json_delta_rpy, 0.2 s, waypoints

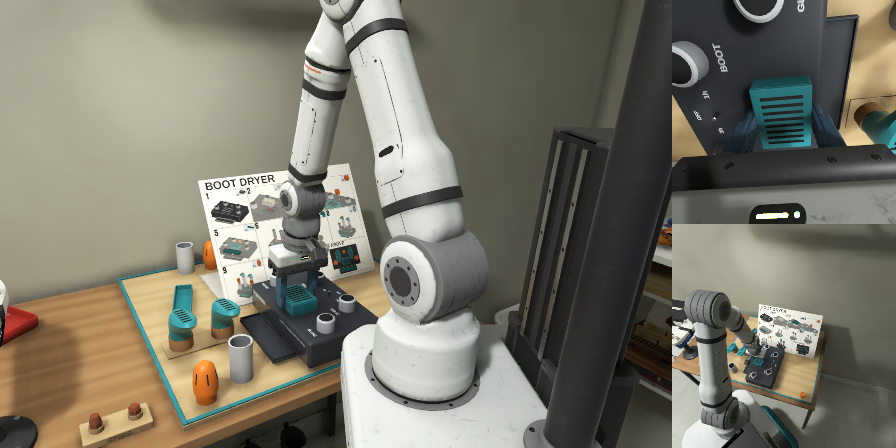R 250 -298 90, 5 -9 -99, 87 49 0, 56. Base. Camera 228 565 574, -6 -94 -35, -100 5 3

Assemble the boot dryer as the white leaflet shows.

{"arm": {"position": {"x": 0.0, "y": 0.0, "z": -0.2}, "rotation": {"roll": 0.1, "pitch": 0.0, "yaw": 0.0}, "grip": 0.61}}
